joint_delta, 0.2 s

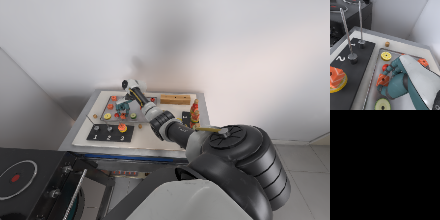R joints 42 9 55 46 -80 -33, 590 -186 52, -22 32 -92, 83 56 -1, 15, tips 15 26 124, 15 68 125, 6 44 67, -10 40 60, -22 40 54. Torso joints 451. Base. Head -43 50. Camera 49 -56 688, 47 -43 -77, -68 -73 0

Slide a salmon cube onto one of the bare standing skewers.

R495493578492442545485t500505499i500495499m500500499r500500500l500500500 B500500500
